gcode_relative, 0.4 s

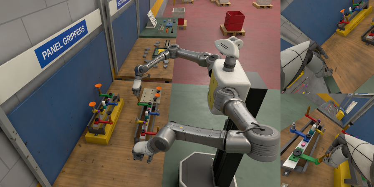R 679 -166 172, 0 3 -100, 16 99 3, 2, tips 16 37 134, 17 62 135, 7 49 68, -11 46 60. L 502 551 333, 0 0 -100, -98 20 0, 26, tips 14 -21 134, 16 -80 136, 7 -47 80, -11 -44 71. Base. Camera 372 1093 1134, 18 -79 -58, -98 -19 -5

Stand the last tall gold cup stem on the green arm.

T1 G91 G1 X-0.2 Y-0.2 Z-9.3 A0.0 B0.0 C0.0 S0.0
T2 G91 G1 X0.0 Y0.0 Z0.0 A0.0 B0.0 C0.0 S26.3
